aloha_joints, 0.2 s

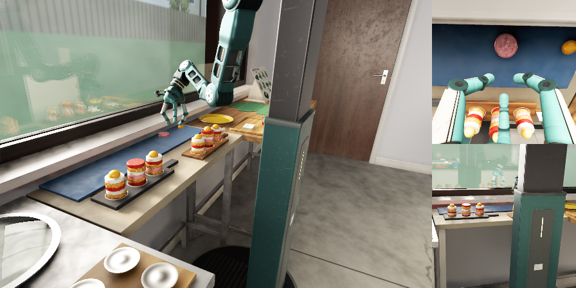R joints 29 11 102 43 -110 103, 421 -106 90, -1 1 -100, -43 -90 0, 41, tips 0 -29 152, 25 14 152, -25 14 152. Torso joints 763. Base. Camera -292 851 426, 43 -83 -35, -88 -47 4
[0.503, 0.200, 1.774, 0.755, -1.919, 1.804, 0.28, 0.000, -0.029, 0.152, 0.025, 0.014, 0.152, -0.025, 0.014, 0.152, 0.763, 0.000, 0.000, 0.000]

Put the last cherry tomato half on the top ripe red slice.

[0.585, 0.327, 1.554, 0.741, -1.891, 1.678, 0.28, 0.000, -0.029, 0.152, 0.025, 0.014, 0.152, -0.025, 0.014, 0.152, 0.763, 0.000, 0.000, 0.000]
